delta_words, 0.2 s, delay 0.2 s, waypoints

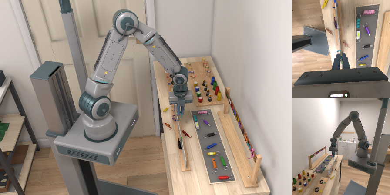R 94 1052 1192, -1 100 1, 100 1 6, 6. Base. Camera 1218, -5 62 78, 100 7 0

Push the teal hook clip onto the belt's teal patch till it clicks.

R right 39 up 24 near 42 tipright 1 open 1 B500500500
